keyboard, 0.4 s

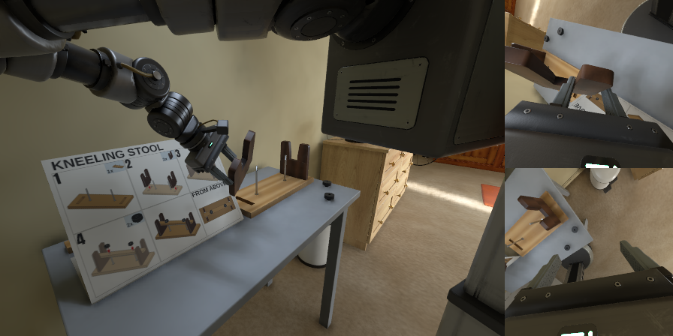R 396 -9 982, 0 100 0, 90 0 43, 110. L -54 199 561, 57 74 36, -38 62 -68, 49. Base. Camera 393, 0 32 95, 100 0 0

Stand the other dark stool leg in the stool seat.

L> d34 r17 w70 k18 q23 l8 x10
